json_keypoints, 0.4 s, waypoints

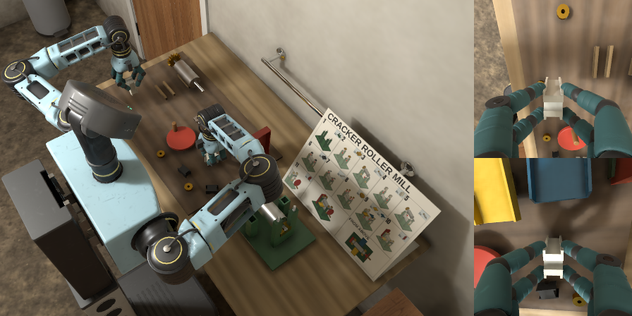R 393 121 878, 1 12 -99, -9 -99 -12, 17, tips 19 -16 129, 19 17 131, -19 17 131, -19 -16 130. L 304 474 976, 0 1 -100, 100 -6 0, 17, tips 18 17 130, 19 -16 131, -19 -16 131, -19 17 130. Base. Camera -42 -641 2119, 33 47 -82, 81 -58 -1
{"right": {"points": [391.6, 106.5, 997.3, 394.6, 139.0, 880.4, 391.4, 102.7, 876.0], "thumb": [18.7, -15.7, 129.3], "index": [18.6, 17.2, 130.7], "middle": [-18.6, 17.0, 130.5], "ring": [-18.6, -15.9, 129.9]}, "left": {"points": [304.1, 472.5, 1096.0, 322.5, 472.9, 976.0, 285.5, 475.2, 976.1], "thumb": [18.5, 16.9, 130.2], "index": [18.6, -16.4, 130.5], "middle": [-18.6, -16.3, 130.5], "ring": [-18.6, 17.0, 130.4]}, "base": [0.0, 0.0, 0.000]}

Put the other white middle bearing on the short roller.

{"right": {"points": [416.1, 54.8, 1109.6, 421.6, 79.7, 991.9, 417.0, 58.5, 989.2], "thumb": [18.7, 5.0, 119.5], "index": [18.6, -17.8, 109.7], "middle": [-18.6, -17.0, 110.5], "ring": [-18.6, 15.9, 111.2]}, "left": {"points": [387.3, 327.0, 1126.0, 397.1, 322.9, 1006.0, 377.3, 333.1, 1006.1], "thumb": [18.5, -0.1, 123.1], "index": [18.6, 12.6, 115.5], "middle": [-18.6, 11.7, 115.5], "ring": [-18.6, -10.0, 116.4]}, "base": [0.0, -0.1, 0.000]}
